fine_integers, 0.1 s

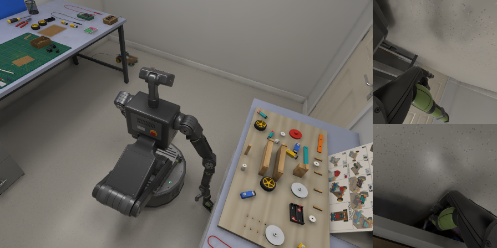R -50 -542 36, -33 -85 -41, 11 39 -91, 0, tips 16 38 124, 21 52 126, 2 52 126, -11 51 122, -27 49 109. L 501 96 197, 88 -46 10, 32 74 59, 70, tips 15 12 123, 15 -101 125, 6 -44 74, -10 -41 66, -22 -39 59. Base. Camera -831 -468 1727, 66 20 -73, 39 -92 10
-4991,-54236,3617,-4049,-24282,15679,0,1619,3799,12393,2112,5190,12610,208,5179,12550,-1148,5126,12236,-2738,4893,10942,50104,9615,19748,7819,12476,1303,6964,1485,1209,12304,1504,-10141,12504,596,-4369,7433,-992,-4071,6569,-2163,-3945,5905,0,0,0

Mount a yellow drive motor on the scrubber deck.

-4487,-54216,3592,-4024,-24379,15649,0,2305,8573,9188,1695,1267,10075,433,4180,11964,-1054,4018,11636,-2711,4956,10935,50096,9622,19763,7814,12488,1295,6936,1485,1201,12262,1503,-10566,12330,576,-4359,7447,-995,-4078,6553,-2133,-3950,5862,17,1,0
